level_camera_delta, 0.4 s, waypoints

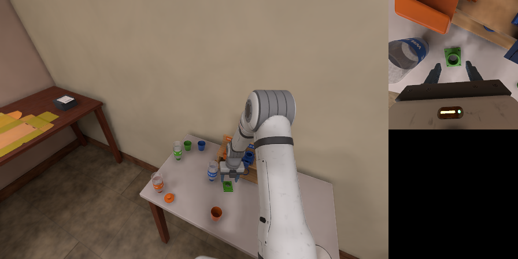R 181 790 528, 0 100 0, 100 0 -1, 61. Base. Camera 856, 0 65 76, 100 0 0

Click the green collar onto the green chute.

R500547500500500500500 B500500500
